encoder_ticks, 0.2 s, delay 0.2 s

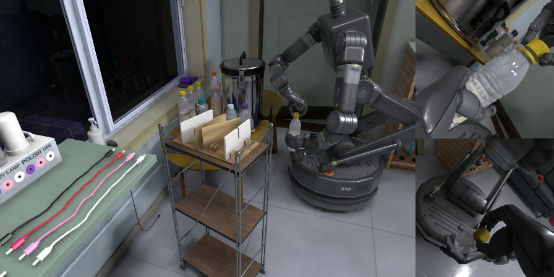R joints 67 2 -86 94 87 -94 -89, 265 69 553, -1 0 -100, -100 -1 1, 24, tips 14 27 124, 24 67 125, 6 66 125, -10 43 56, -22 42 50. L joints 23 31 -72 61 1 58 101, 252 31 422, -36 -93 0, -93 36 -3, 26, tips 17 -20 125, 23 -73 127, 4 -48 117, -12 -53 118, -28 -90 109. Torso joints 98. Base. Camera 531 1556 1278, 13 -85 -51, -99 -12 -6
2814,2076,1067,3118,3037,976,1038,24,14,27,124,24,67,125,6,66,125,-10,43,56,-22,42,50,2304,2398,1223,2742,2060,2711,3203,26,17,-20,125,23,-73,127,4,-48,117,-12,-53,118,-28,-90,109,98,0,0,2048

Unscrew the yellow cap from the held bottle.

2742,2189,1131,3245,2930,1131,1345,31,14,24,124,24,71,126,6,70,125,-10,42,56,-21,41,51,2208,2383,1318,2779,2141,2667,3106,11,16,-27,125,23,-71,127,5,-44,114,-12,-50,117,-28,-89,109,98,0,0,2048
